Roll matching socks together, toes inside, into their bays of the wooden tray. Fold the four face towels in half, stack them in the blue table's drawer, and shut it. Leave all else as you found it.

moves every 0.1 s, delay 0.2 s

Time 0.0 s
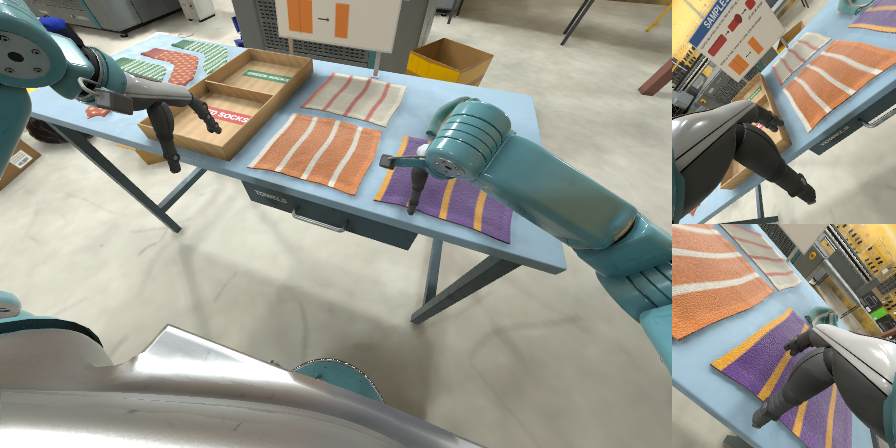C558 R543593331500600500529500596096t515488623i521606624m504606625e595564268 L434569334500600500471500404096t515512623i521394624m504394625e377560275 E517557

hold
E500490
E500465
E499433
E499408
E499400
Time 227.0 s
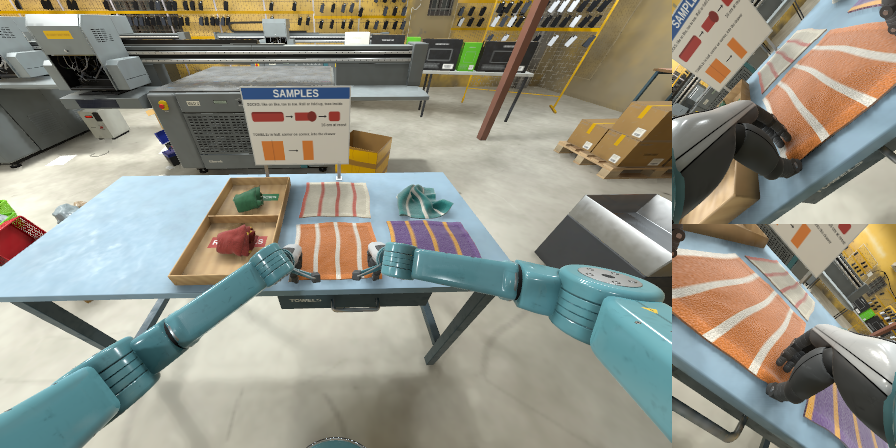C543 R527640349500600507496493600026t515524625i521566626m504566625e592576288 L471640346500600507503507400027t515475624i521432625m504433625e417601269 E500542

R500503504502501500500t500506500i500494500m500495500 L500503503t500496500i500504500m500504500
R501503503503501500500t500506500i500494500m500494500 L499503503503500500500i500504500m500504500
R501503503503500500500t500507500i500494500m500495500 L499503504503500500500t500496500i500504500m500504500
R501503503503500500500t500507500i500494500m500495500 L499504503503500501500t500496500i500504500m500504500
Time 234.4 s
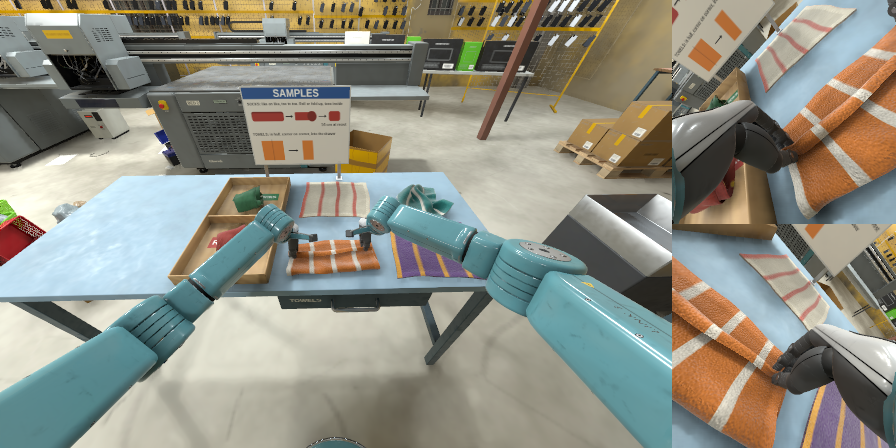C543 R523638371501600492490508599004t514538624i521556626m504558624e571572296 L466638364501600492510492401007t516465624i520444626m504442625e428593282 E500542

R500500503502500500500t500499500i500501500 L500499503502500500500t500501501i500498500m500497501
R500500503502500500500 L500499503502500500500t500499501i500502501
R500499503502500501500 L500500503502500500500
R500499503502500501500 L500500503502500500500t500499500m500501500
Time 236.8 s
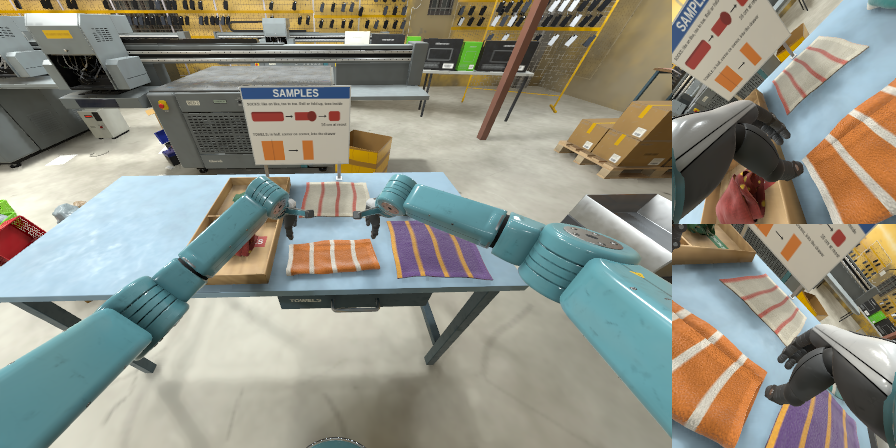C543 R527619371500600501493499600040t515519624i521574626m504574625e581565296 L466619370500600501507501400040t515481625i521426625m504426626e426586287 E500542

R507493477500501500500 L499493473
R507494478 L498494473500501500500
R506495478499501500500 L498496473
R506497478e514497494 L498497473499501500500
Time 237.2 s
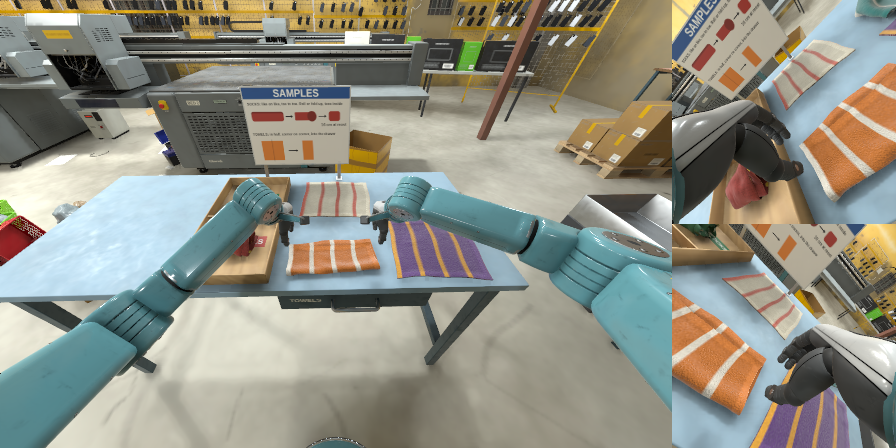C543 R531614360500600501495499600040t515519624i521574626m504574625e593564292 L465615357500600501504501400040t515481625i521426625m504426626e419590281 E500542

R506498479500501500500e514497494 L499498475
R505499481500501500500 L499499477
R504500486 L499499482500501500500
R502500491 L499500489
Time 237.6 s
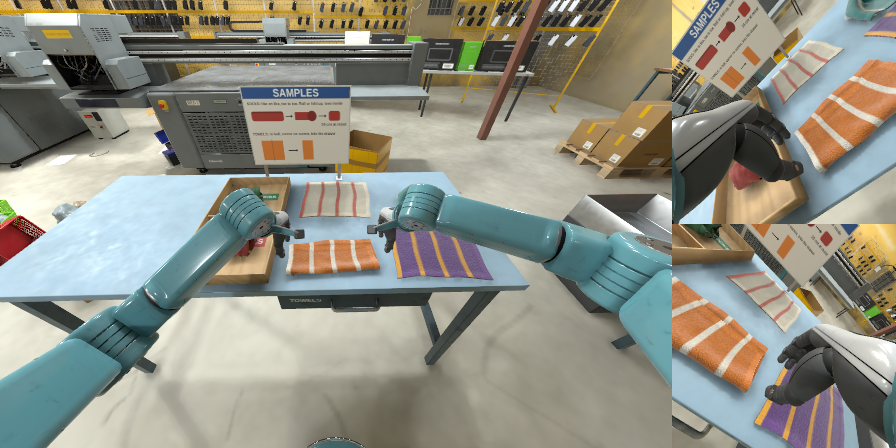C543 R533613352500600501496499600040t515519624i521574626m504574625e598563290 L465613347500600500503500400040t515481625i521426625m504426626e416593277 E500542

R501500495 L500501495
hold
L500500500
hold
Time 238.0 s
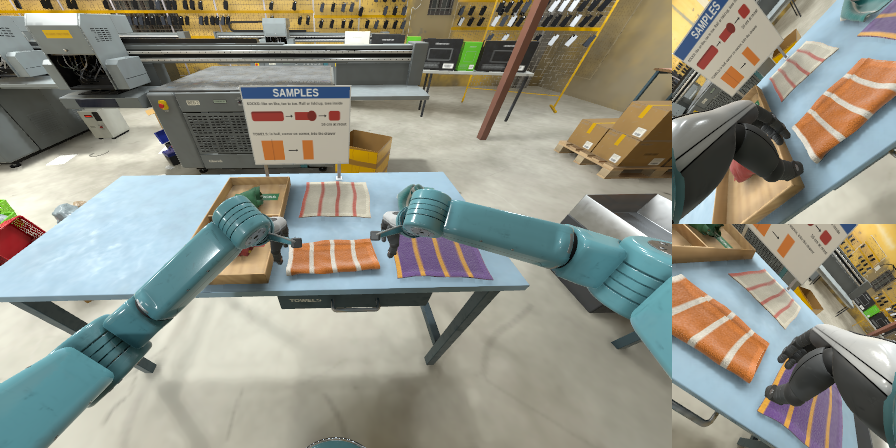C543 R534613349500600500497500600040t515519624i521574626m504574625e600563288 L464613343500600500503500400040t515481625i521426625m504426626e413594275 E500542

hold
B501494500
B501484499
B501473498
B502462497
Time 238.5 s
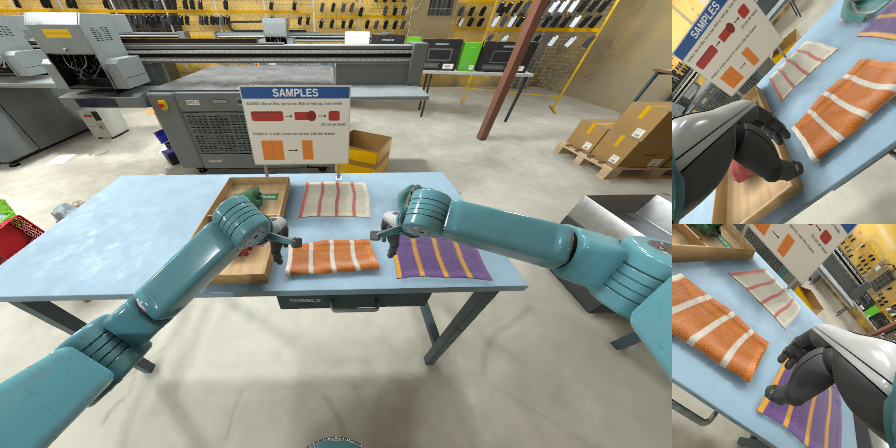C543 R535613349500600500497500600040t515519624i521574626m504574625e600563288 L465613343501600500502500400040t515481625i521426625m504426626e414594275 E500542

B503453497
B504446497
B504441496
B503438496
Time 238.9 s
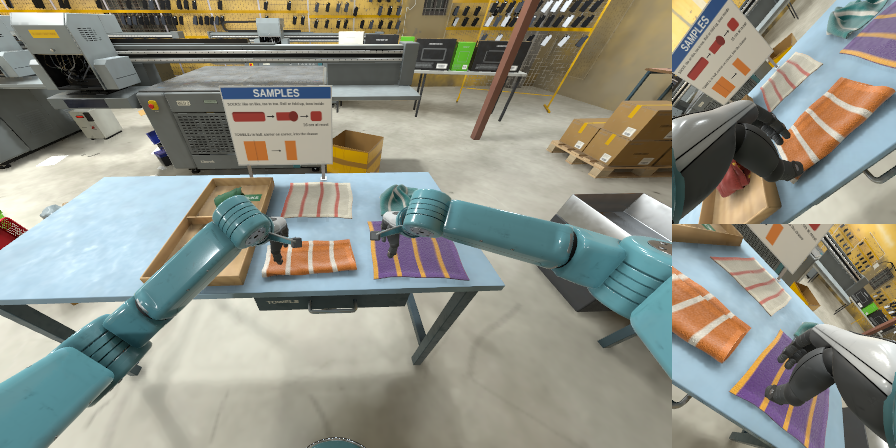C543 R534613349500600500497500600040t515519624i521574626m504574625e597563288 L464613343500600500502500400040t515481625i521426625m504426626e411594274 E500542

B503437496
B504438496
L500500500 B504440496
B503445496
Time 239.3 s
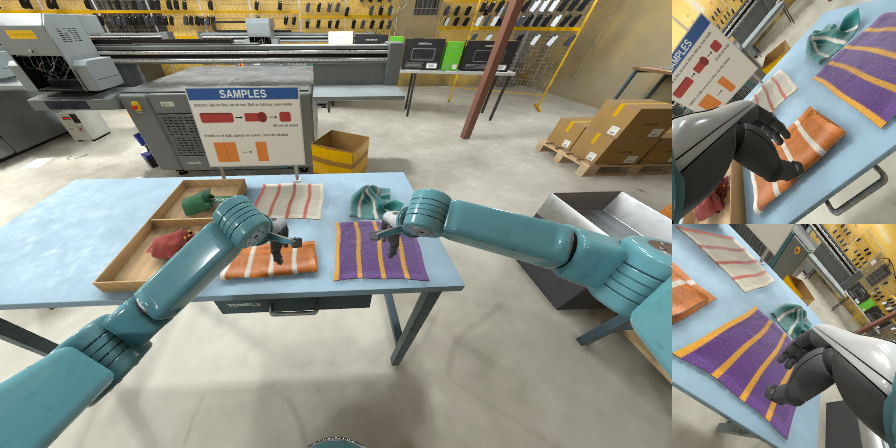C543 R534613349500600500497500600040t515519624i521574626m504574625e600563289 L464613343500600500503500400040t515481625i521426625m504426626e413594275 E500542

B503452497
B502461497
B502470498
B501480499
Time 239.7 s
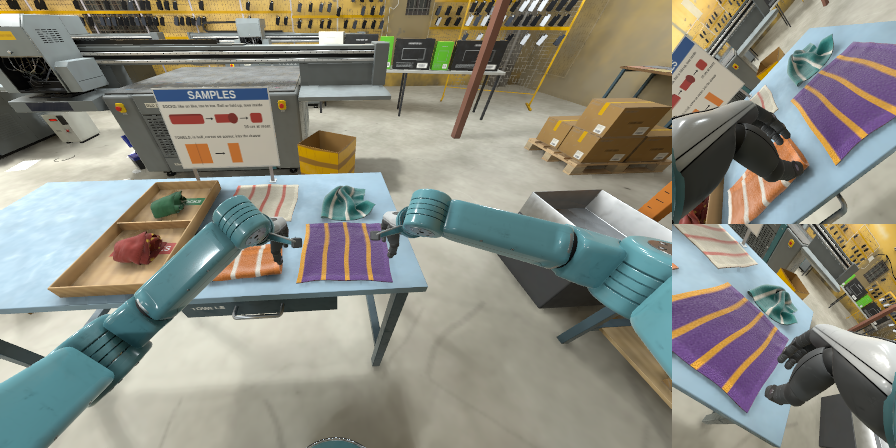C543 R534613349499600500496500600040t515519624i521574626m504574625e597563288 L464613343500600500503500400040t515481625i521426625m504426626e411594275 E500542

B501491499
hold
hold
hold
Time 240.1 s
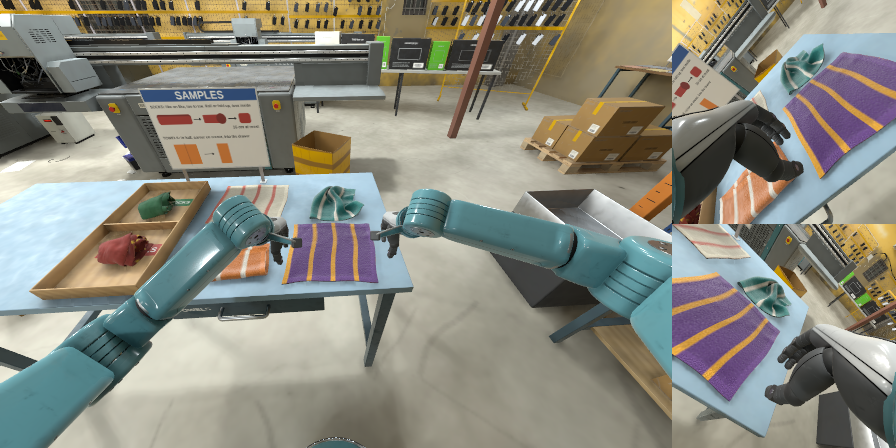C543 R534613349500600500496500600040t515519624i521574626m504574625e600563288 L464613343500600500503500400040t515481625i521426625m504426626e413594275 E500542

hold
hold
hold
R497503499 L501503500
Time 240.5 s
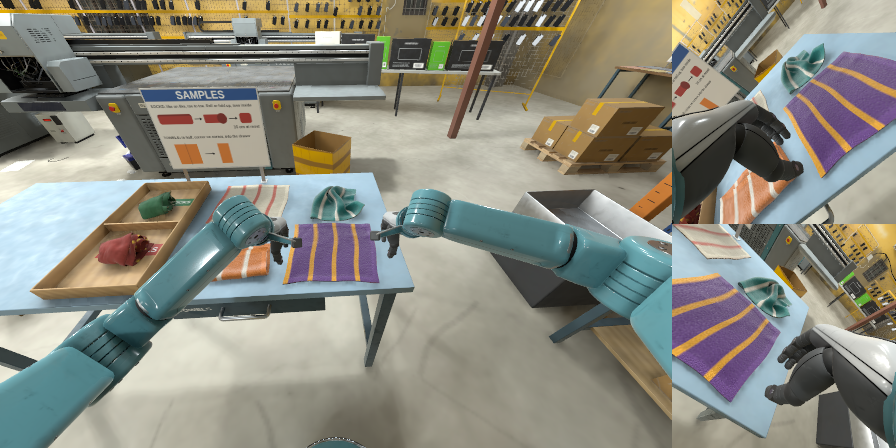C543 R534613349500600500497500600040t515519624i521574626m504574625e600563288 L464613343500600500503500400040t515481625i521426625m504426626e413594275 E500542

R494507497501501500500 L503507500501500500500
R492512495502501500500 L504512501502501500500
R490515494502501500500 L504514501502501500500
R489516495502501500500 L504516501502500500500
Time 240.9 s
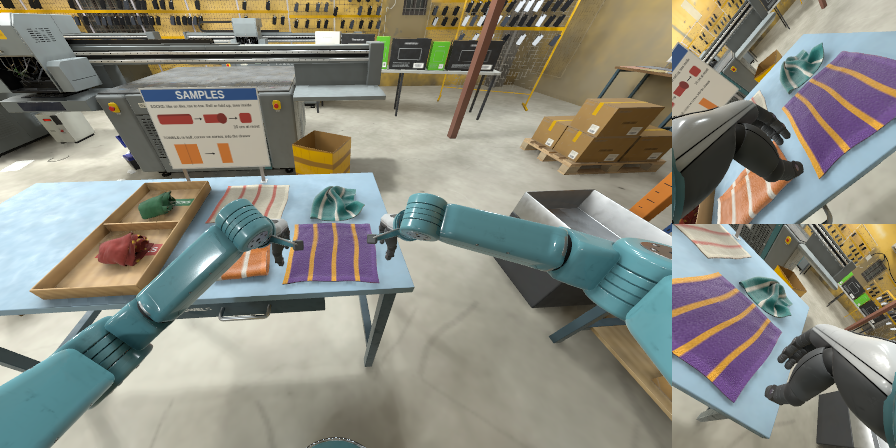C543 R532616347500600502497498600040t515519624i521574626m504574625e599565289 L465616343500600502502502400040t515481625i521426625m504426626e414596274 E500542

R489517495 L504517501502500500500
R491518496501500500500 L503518500
R492518496502500500500 L503518500501501500500
R493518498 L502518501
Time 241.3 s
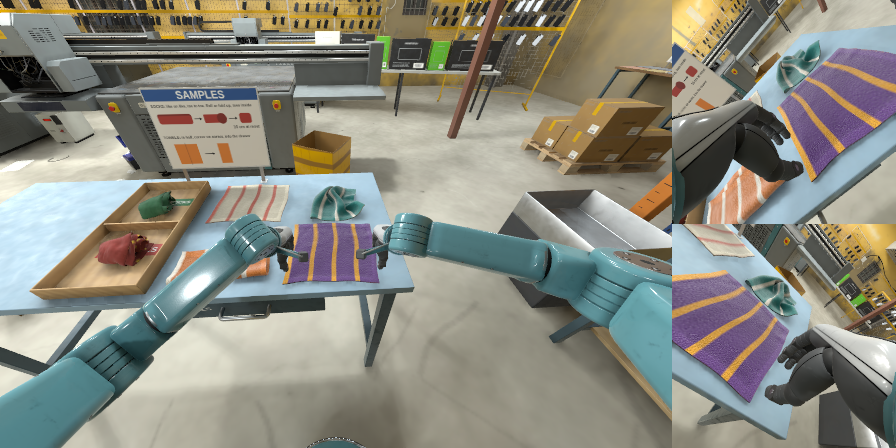C543 R528623345500600504498496600040t515519624i521574626m504574625e596570289 L467623343500600504502504400040t515481625i521426625m504426626e415598271 E500542

R494519498 L502518500501500500500
R495519499500501500500e493507500 L501519500
R495519499 L500519500
R496518500 L500519500
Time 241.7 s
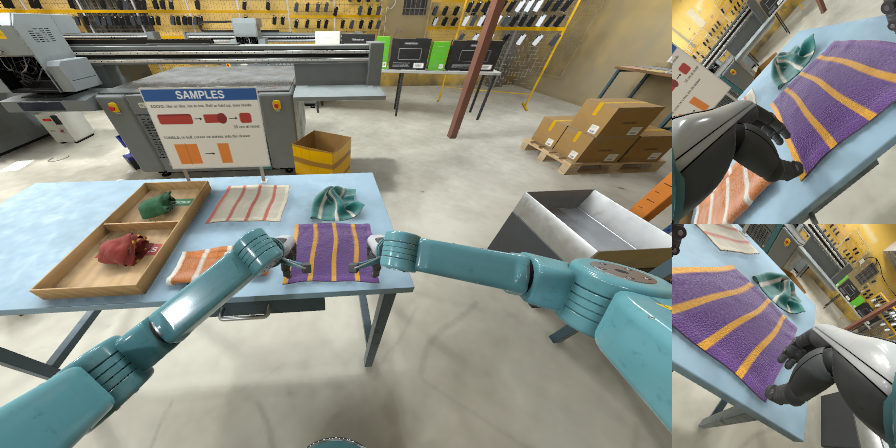C543 R525630344500600505499495600040t515519624i521574626m504574625e593574288 L468630344500600505501505400040t515481625i521426625m504426626e415600269 E500542

R497517499 L500516500
R499513500 L500512500
R499508500 L500509500
hold
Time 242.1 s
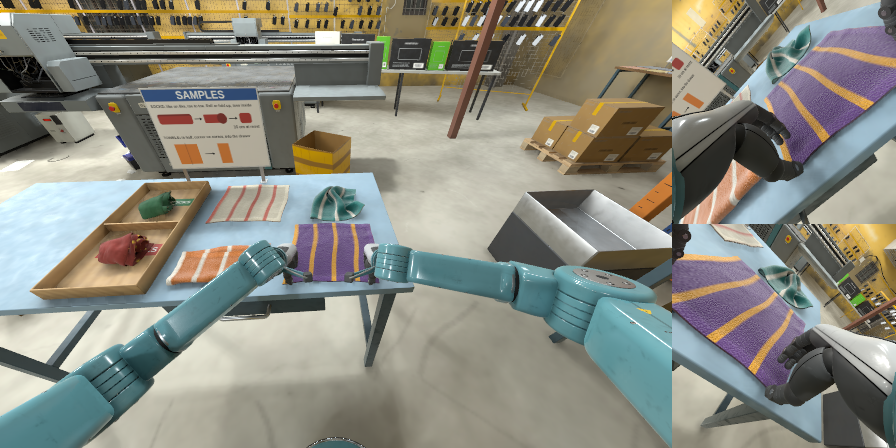C543 R524638344500600505499495600040t515519624i521574626m504574625e591577288 L468638344500600505501505400040t515481625i521426625m504426626e416602267 E500542

R500501500
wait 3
R500501500 L500501500
R500502500 L500503500
R500503500 L500504500
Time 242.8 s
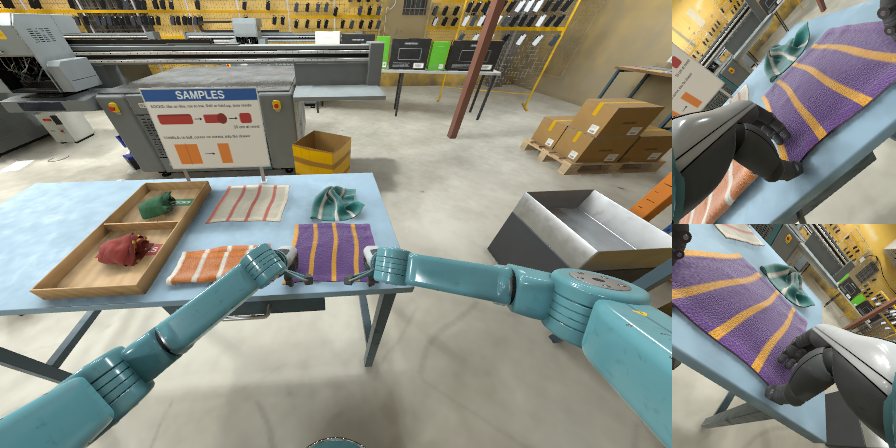C543 R524639344500600505499495600040t515519624i521574626m504574625e590579287 L468639344500600505501505400040t515481625i521426625m504426625e416603266 E500542

R500503500 L500504500
hold
Rm500501500
Rt501500500i501500499
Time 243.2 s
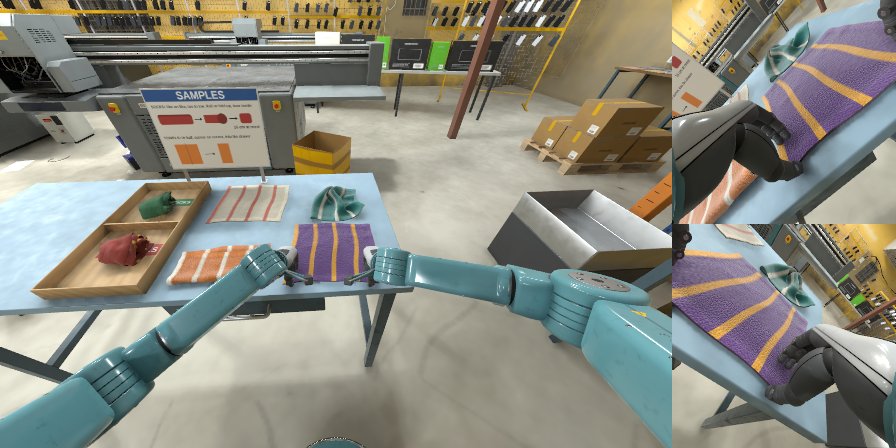C543 R524640345500600505499495600040t515519624i521575626m504574625e590579288 L468640344500600505501505400040t515481624i521426625m504426625e416603266 E500542

hold
Rm501501501
hold
Lm500499500
Rt501499500 Lt500499500
Rt501502500i499499501m500497500 Lt500496500i500503500m500503500
R500503501501500500500t500505500i499497501m499495500 L500504501501500500500t500494500i500505500m500505500
R500503503i500496500m499494499 L500503502
R500503503501500500500i500495500m500494500 L499504503501500501500i500505500m500505500
R500503504t500505500i500494500m500495500 L499504504502500501500t500495500i500505500m500505500
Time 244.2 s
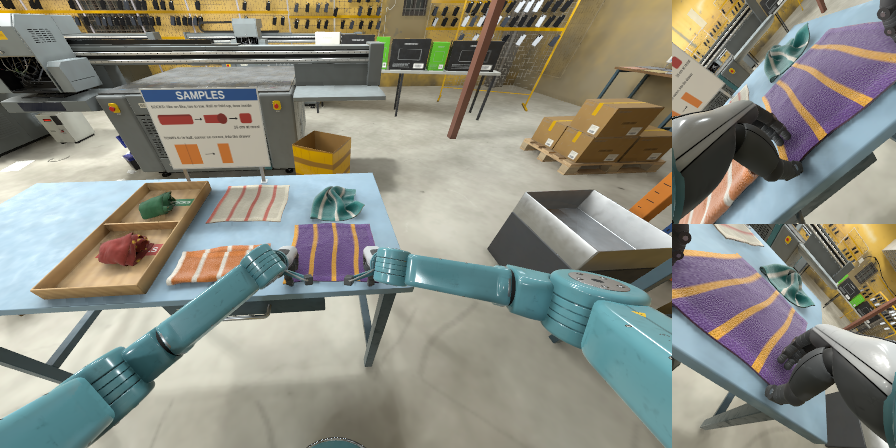C543 R524640345500600506499494600037t515521624i521573626m504572626e590579288 L468640344500600506501506400035t515479625i521429625m504429625e416603266 E500542

R500503504501500500500m500495500 L499503504502500500500t500495500i500505500m500505500
R501503504502500500500t500505500i500495500m500495500 L499504504t500494500i500505500m500505500
R501503503t500505500i500494500m500495500 L499504504502500500500t500494500i500505500m500505500
R501503504502500499500t501505500i500495500m500495500 L500503503t500494500i500505500m500505500
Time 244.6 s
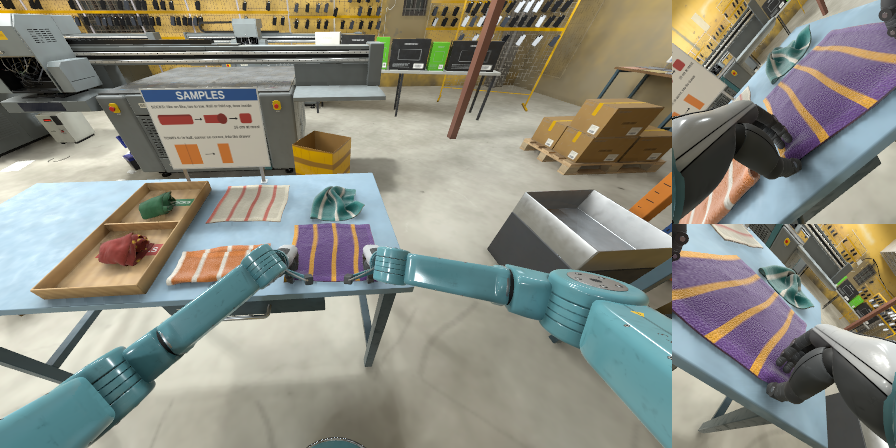C543 R523640346500600507499493600027t515524625i521567626m504565625e590579288 L468639346500600508501508400026t515475625i521435625m504435625e416603266 E500542

R501503504502500499500t500506500i500494500m500495500 L500504503502500500500t500493499i500505500m500505500
R501503503503500500500t500506500i500494500m500495500 L499504504503500500500t500493499i500505500m500505500
R501503503504500500500t500506500i500494500m500495500 L499503503504500501500t500494500i500505500m500505500
R501503503504500500500t500506500i500494500m500495500 L499503503505500501500t500495500i500506500m500505500
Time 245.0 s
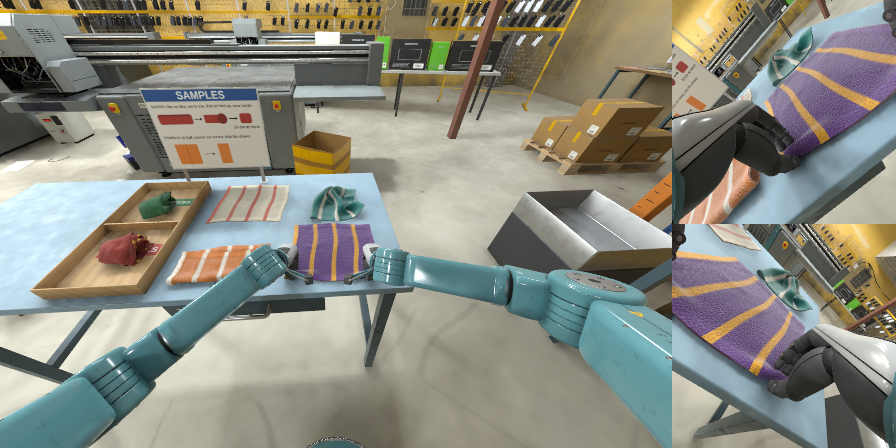C543 R523639348500600510499490599016t515528625i521560626m504559625e589579288 L468639347500599511501511401014t515470625i521440626m504441625e416603266 E500542

R500503503505500500500t500506500i500494500m500495500 L500504503505500500500t500495500i500506500m500505500
R500503503505500500500t500507499i500493499m500494499 L499504502504500500500t500493499i500507499m500505500
R501503502504500500500t500508499i500493498m500494499 L499504501503500500500t500497499i500509498m500506499
Rt501507499i500493498m500494499 Li500509498m500507499
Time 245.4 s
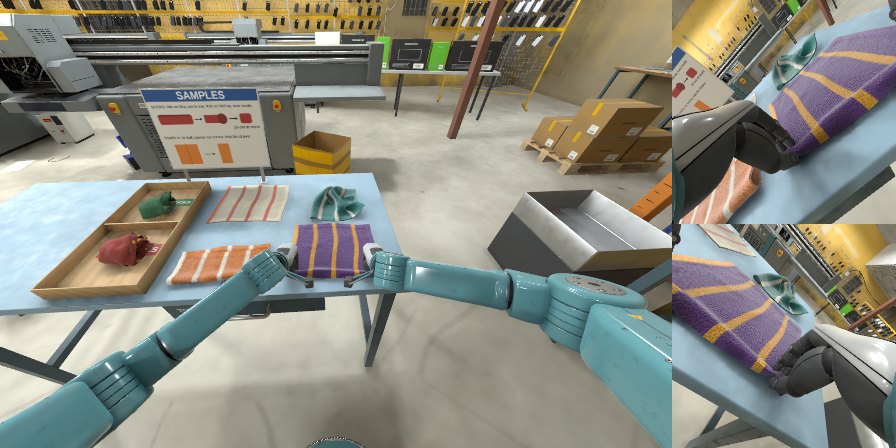C543 R523639349499599517499483599007t515533625i521554626m504554626e590580287 L468639348500599517501517401009t515468625i521444627m504445626e416604265 E500542

R501504501t501504499m500494500 Li499504499m500507499
Rt501512496i499495498m501497498 Lt501488497i498507497m500504498
Rt503526491i498486494m501492496 Lt502474491i497516493m501508495
R501504500t505539483i497478489m501489493 Lt504462484i497524488m501512492
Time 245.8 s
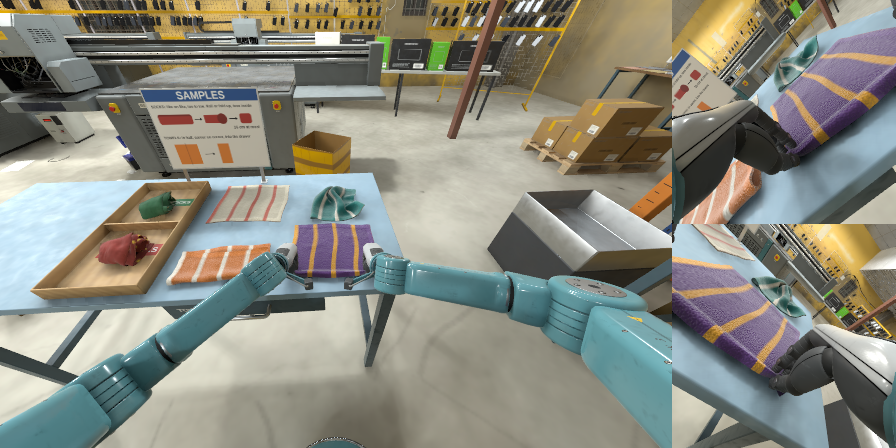C543 R523639349499598519498481598003t515532626i522551626m504551627e590581286 L468639349500598519501519402007t515470625i522447626m504448627e416604264 E500542

R501503500t505541480i497476487m501487492 Lt503462482i499525487m501513492
hold
Rm503488493
hold
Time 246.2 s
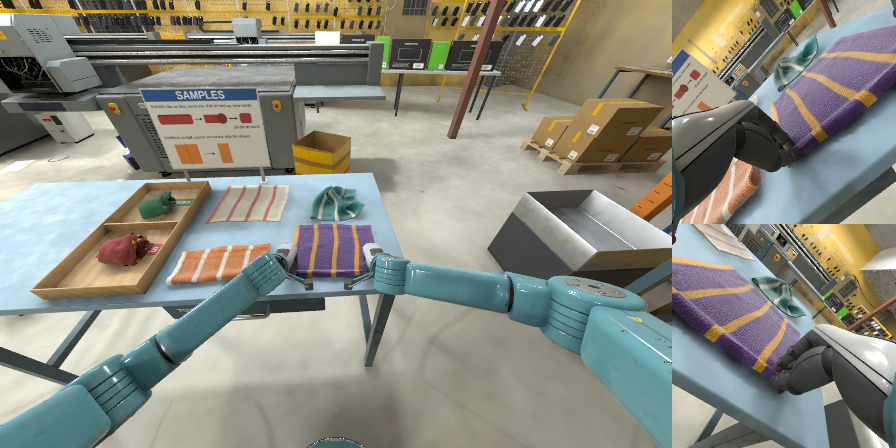C543 R523639349499598519498481598000t515535625i521550625m502550625e590581286 L468639348500598519501519402000t518464624i521448626m507450625e416604264 E500542

Rm503488494
hold
R501502500 L500502499
R501499496 L500500496
R501496492499501499500 L499497492499499500500
R501492487 L499492487
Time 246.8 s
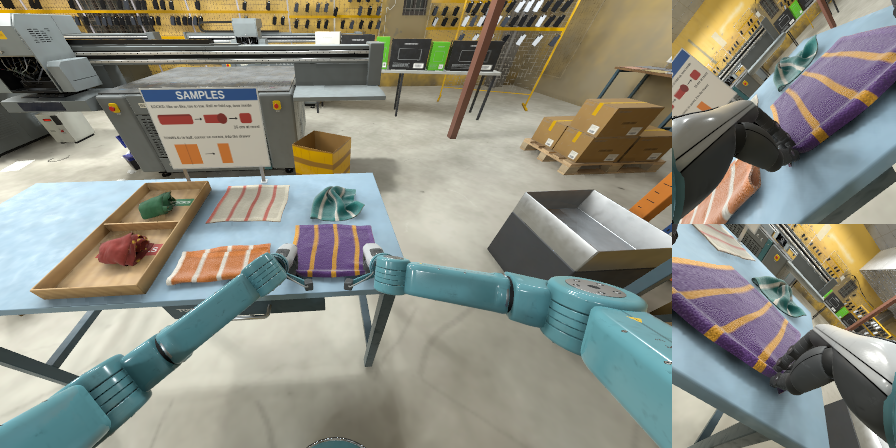C543 R523639349499598519499481598000t515535625i521550625m502550625e590581286 L468639348500598519501519402000t518464624i521448626m508450625e415604263 E500542

R500489484 L500489483499500500500
R500489482499500500500 L500488481499500500500
R501490481 L500489481498500500500
R500491480498500500500 L500491481
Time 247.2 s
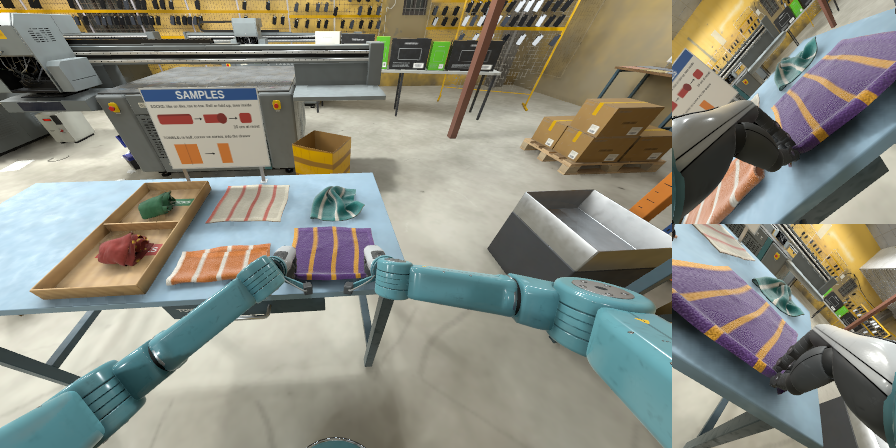C543 R524635343500598518499482598000t515535625i521550625m502550625e593581285 L468636342500598518501518402000t518464624i521448626m508450625e413605260 E500542

R500493480e505498499 L500493480
R500494480e504498499 L500494479499499500500
R500494479 L500494479
R500494479499500499500 L500494480499500501500
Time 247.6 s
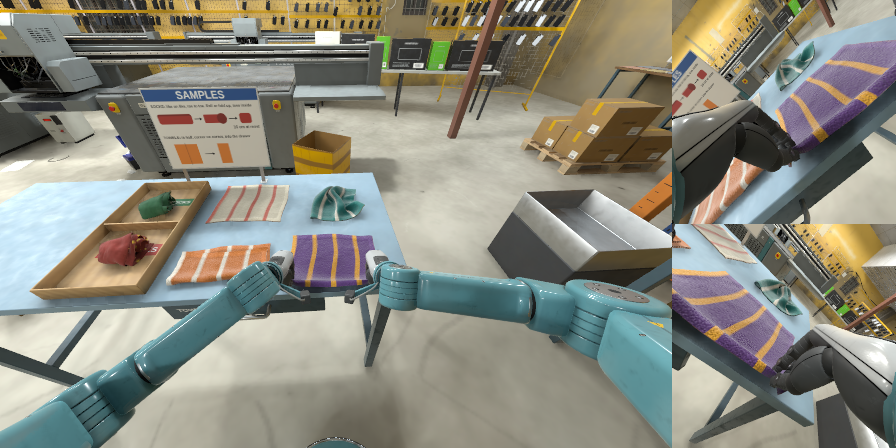C543 R524632334500599517499483599000t515535625i521550625m502550625e595580284 L468632333500599517501517401000t518464624i521448626m508450625e411606257 E500542

R500494480498500499500 L500494481498500501500
R500491485497500500500 L500490485497500500500
R500487491497500500500 L500486491497500500500
R500484502496500500500 L500485502496500500500e502494514
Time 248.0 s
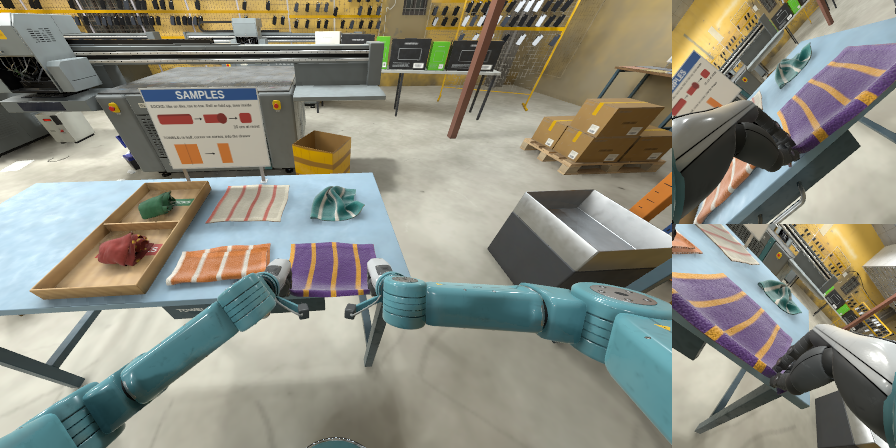C543 R524629326501599515499485599000t515535625i521550625m502550625e596580283 L468629325499599515502515401000t518464624i521448626m508450625e410607255 E500542

R500485512494500500500 L501486512494500500500
R500491520494500500500 L500491519494500500500
R500497522495500500500e495490509 L500496522495500500500
R500500522496500500500 L500500522496500500500
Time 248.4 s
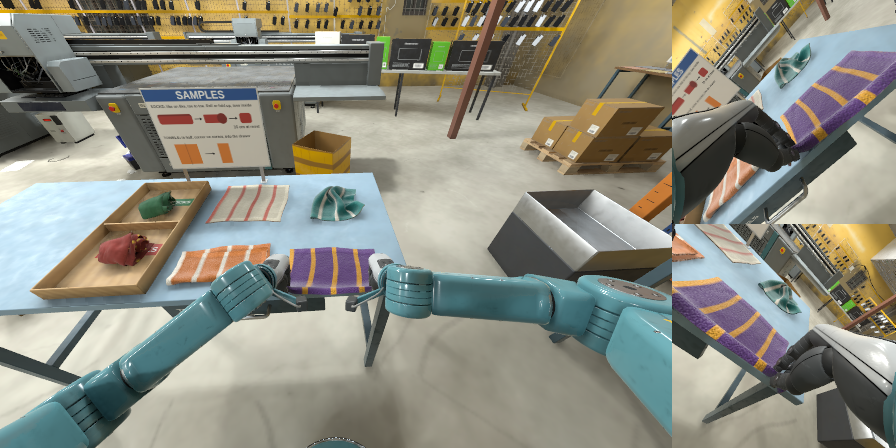C543 R524623327500600508499492600000t515535625i521550625m502549625e596576285 L468623326500600508502508400000t518464624i521448626m508450625e412604262 E500542

R500502522496500500500 L500503523496500500500
R500505522496500500500 L499505522497500500500
R500506522497500500500 L500505522497500500500
R501508521497500500500 L499507521497500500500
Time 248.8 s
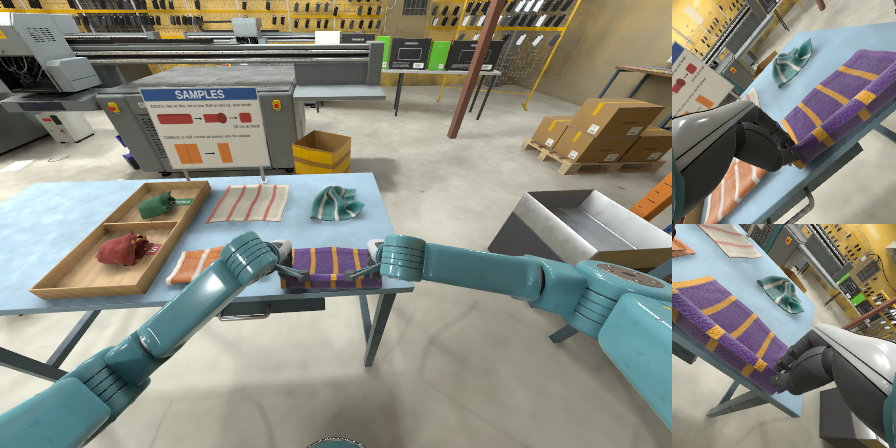C543 R524623335501600502499498600000t515535625i521550625m502549625e594574288 L468623334500600502502502400000t518464624i521448626m508450625e415602267 E500542

R501509520496500500500 L500510520497500499500
R500511518497500500500 L500511517496500499500
R500511515497500500500 L499511515497500500500
R501509510 L499509511498500500500
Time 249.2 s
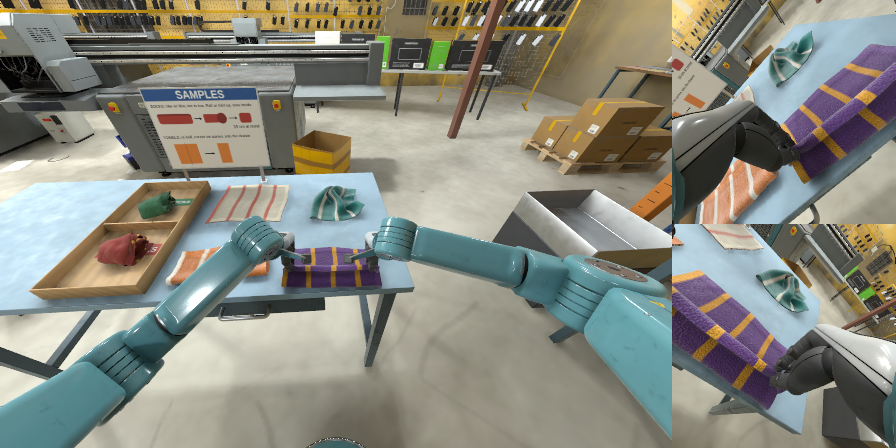C543 R524626345501600496499504600000t515535625i521550625m502549625e589574290 L468627344500600496502496400000t518464624i521448626m508450625e419599272 E500542

R500506507499500500500 L500507506
L500503503
hold
R501500500
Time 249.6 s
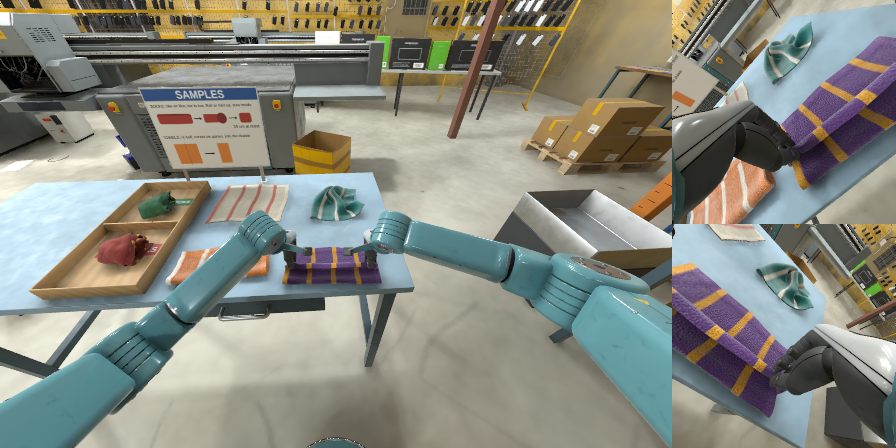C543 R523630349501600493499507600000t515535625i521550625m502549625e587575291 L468630348500600493501493400000t518464624i521448626m508450625e421599274 E500542

hold
hold
R500500503 L500500503499500500500
R500501507499500500500 L500501507
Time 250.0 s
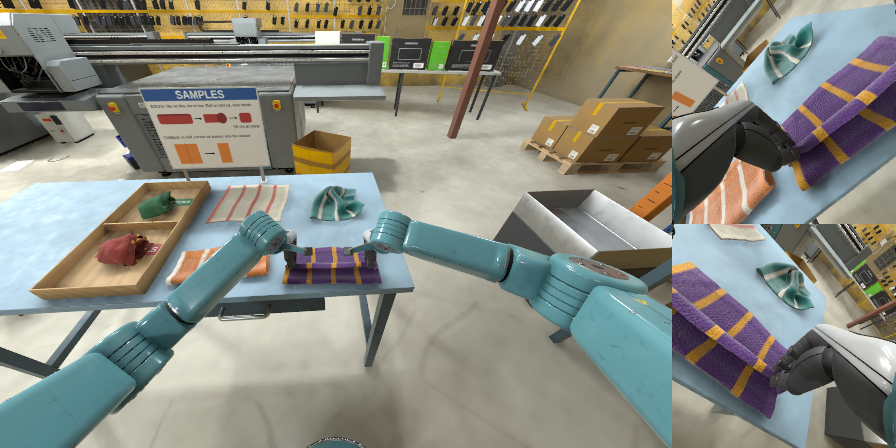C543 R524630349501600493499507600000t515535625i521550625m502549625e587575291 L468630348500600493501493400000t518464624i521448626m508450625e421599274 E500542

R501501511498500501500 L500501511499500500500
R501502513e494495504 L500502513
R500503514499500500500 L500503514499500501500
R500504514499500500500 L501504513
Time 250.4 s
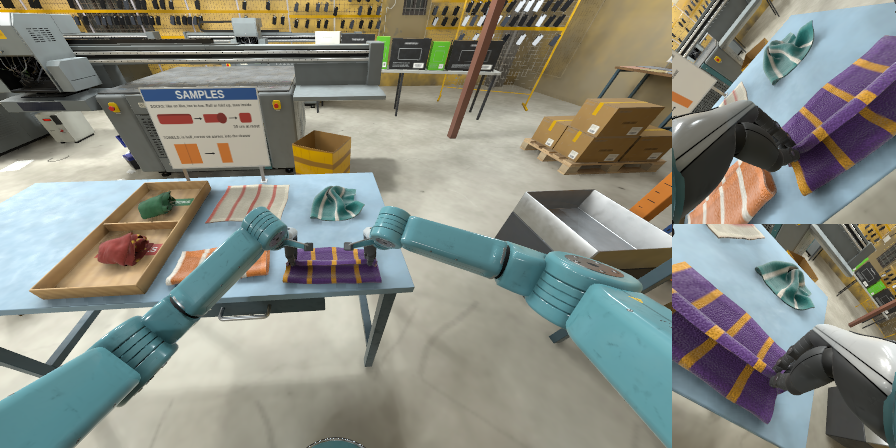C543 R524631353500600491499509600000t515535625i521550625m502549625e585574292 L468631352500600491501491400000t518464624i521448626m508450625e423597276 E500542

R501505514 L501505513499500500500
R501506513 L500505513
R501507512499500500500 L500506512
R500508511 L499508511500500500500
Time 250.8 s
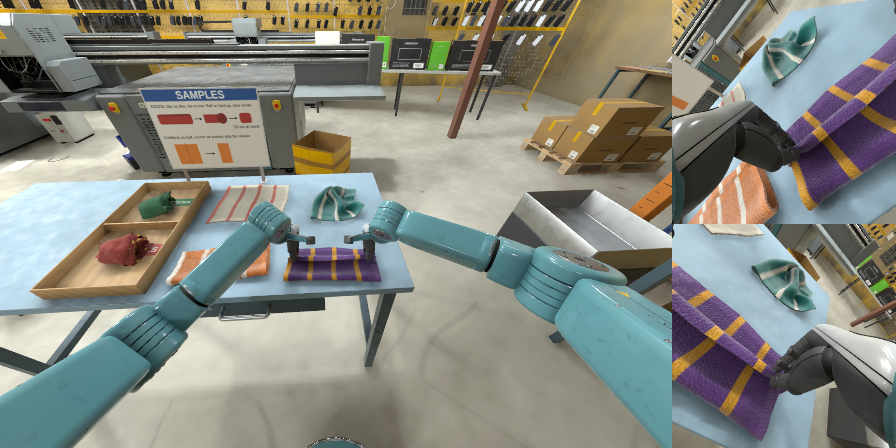C543 R524633359500599490499510599000t515535625i521550625m502549625e582573293 L468633358500599490501490401000t518464624i521448626m508450625e426595279 E500542

R500509510 L499509510
R500509508 L500509508
R501507505 L500508505500500500500
R500505503 L500505503
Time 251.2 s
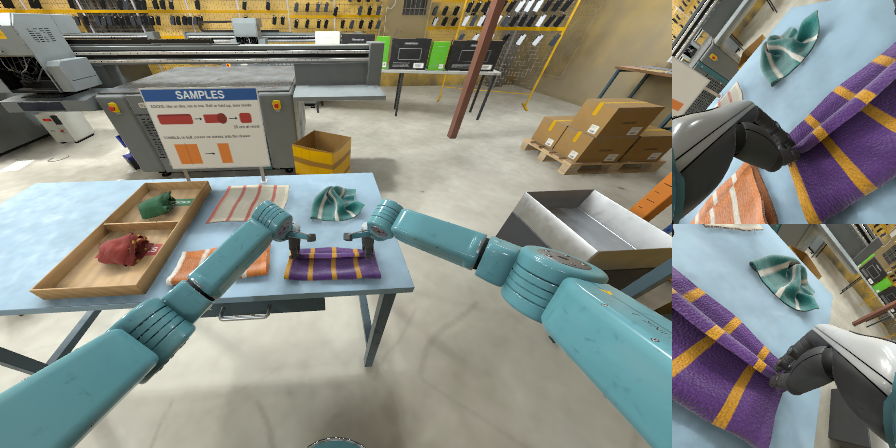C543 R524636363500599489499511599000t515535625i521550625m502549625e577574294 L468636362500599489501489401000t518464624i521448626m508450625e429593281 E500542

L500502502
L500501501
R501502500
hold
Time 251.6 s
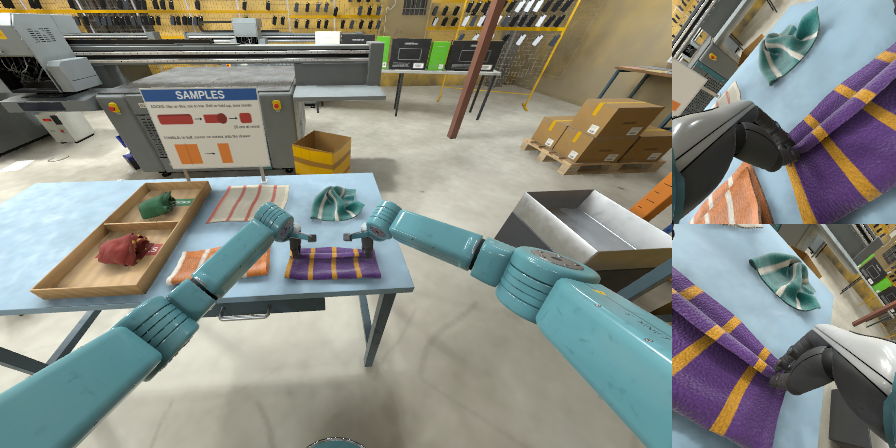C543 R524638364500599489499511599000t515535625i521550625m502549625e576575294 L468638363500599489501489401000t518464624i521448626m508450625e430593282 E500542

Rt505539481i497477488m503489494 Lm497511494
R500501501501500500500t503527488i499488494m502497497 L500500501t500476489i499514493m497503496
R500501502t501502497i500513501m501513500 L500500503501500500500t498500498i500492500m497487500
R500501503502500500500t500483500i500525501m501526502 L500500504502500499500t497517500i500479500m498479500
R500500504t499479500m501522501 L500500503502500499500t496521501i499479500m499481501
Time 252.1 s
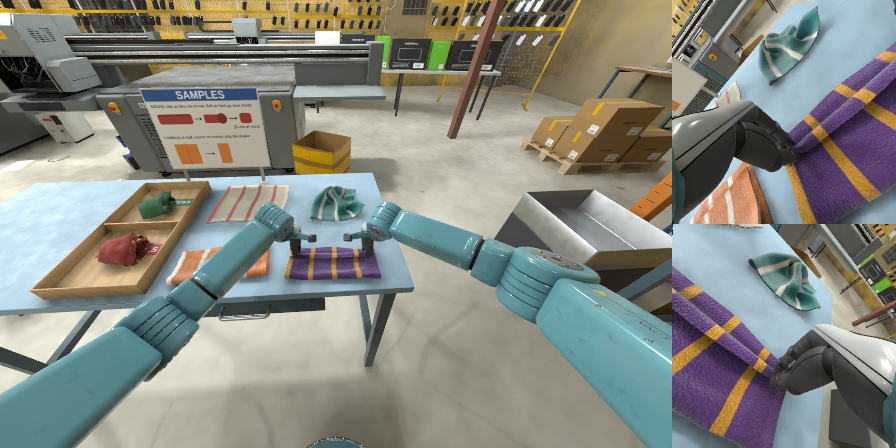C543 R524638365500599490499510599000t515535625i522550625m502549624e576575294 L468638364500599489501489401000t518464624i521448626m506450625e430593282 E500542

R500499503502500500500t499478500i498520498m501518500 L500499503502500500500t497522500i499479498m499482500
R499499503t500491500i499508499m501507500 L500499503t499509500i500491499m500491500
R500500503502500500500t500499499i499503499 L500500503501500500500t500502500i500497500
R500499503t500502500 L500500503502500500500
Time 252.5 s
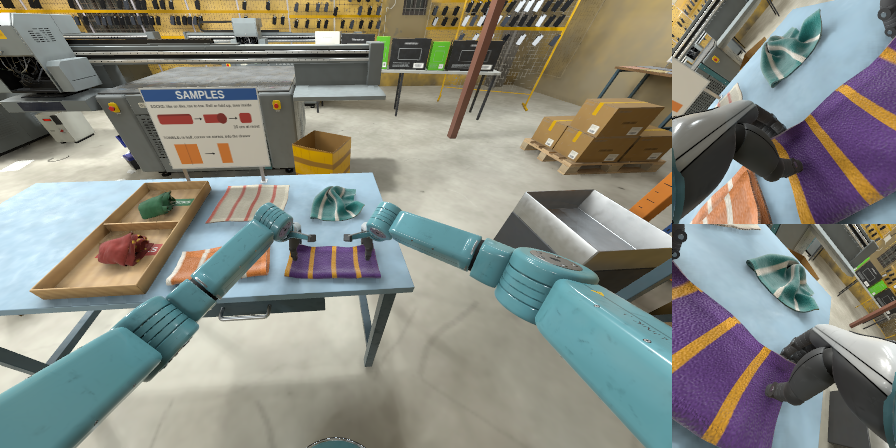C543 R524638366500600492499508600040t515518625i522574626m504573625e575575294 L468638365500600492501492400039t515481624i521426626m504428625e430593282 E500542

R500499503502500500500i500499500 L500499503i500502500
R500499503 L500499503502500500500i500501500
R500500503501500500500 L500499503
R500500503502500500500 L500500503502500500500
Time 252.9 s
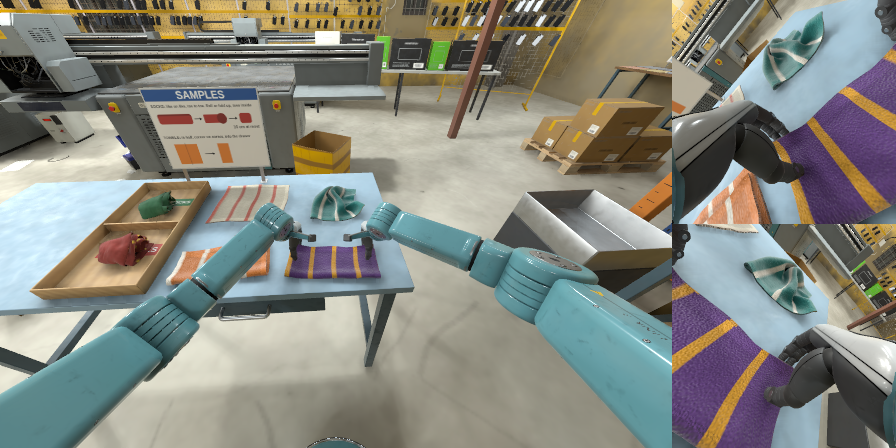C543 R524638367500600495499505600045t515517624i521577625m504577625e575575294 L468638366500600494501494400045t515484624i521423626m504423625e430593282 E500542

R500499503 L500500503
R500500502502500500500 L501500502501500500500
R500500503 L500499503502500500500
R500500503501500500500 L500500503
